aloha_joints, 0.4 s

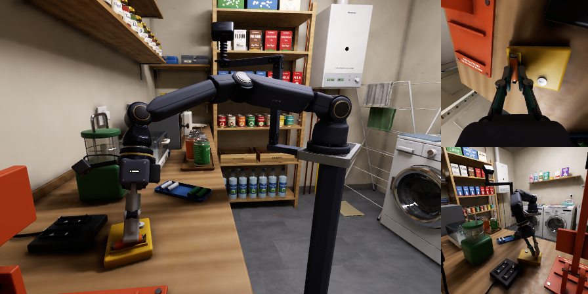R joints 42 75 50 47 -27 58 -167, 718 -184 43, 32 30 -90, -43 -80 -42, 13. Camera 867 158 288, -74 -62 -24, -64 77 0
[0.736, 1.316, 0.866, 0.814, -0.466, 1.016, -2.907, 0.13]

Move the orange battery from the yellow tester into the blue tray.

[0.745, 1.319, 0.878, 0.814, -0.455, 1.018, -2.918, 0.29]
